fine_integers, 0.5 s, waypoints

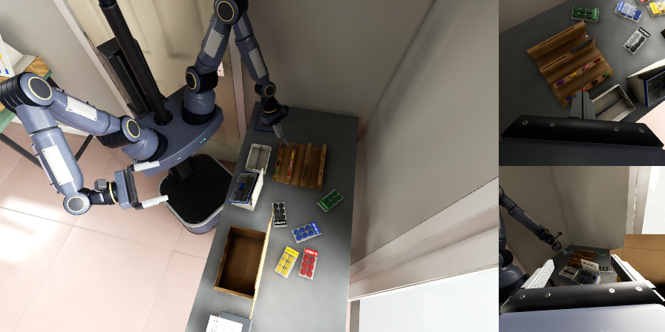R 385 -220 393, 39 91 -16, 90 -41 -12, 110. L 424 311 153, 46 -4 -89, -9 -100 0, 1. Base. Camera 869 -263 1131, -38 32 -87, 70 71 -4
38518,-22005,39337,-16822,-9664,-13227,11000,42420,31064,15326,30269,-1421,7384,84,0,0,0

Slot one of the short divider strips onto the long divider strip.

38549,-22013,39325,-16818,-9670,-13239,11000,36410,23077,8290,30807,7492,6969,0,-9,-9,4
